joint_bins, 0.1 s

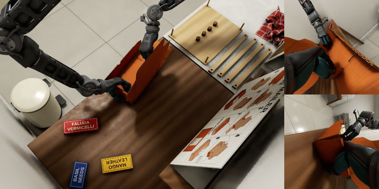R joints -23 55 -51 93 -33 23 -18, 141 -199 21, 56 31 -77, -44 90 4, 22, tips 15 28 124, 21 66 125, 4 65 125, -13 63 122. L joints -14 32 -89 98 -68 -50 49, 53 2 50, 44 11 -89, -38 92 -8, 0, tips 15 -38 123, 21 -49 124, 2 -51 125, -12 -55 120. Torso joints 599. Base. Camera 580 -443 1079, -34 27 -90, 53 84 5

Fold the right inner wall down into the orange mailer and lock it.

128 128 128 128 128 128 128 15 128 127 129 128 128 128 128 128 128 128 128 128 128 128 128 128 129 128 126 0 128 128 128 128 128 128 128 128 128 128 128 128 128 128 128 128
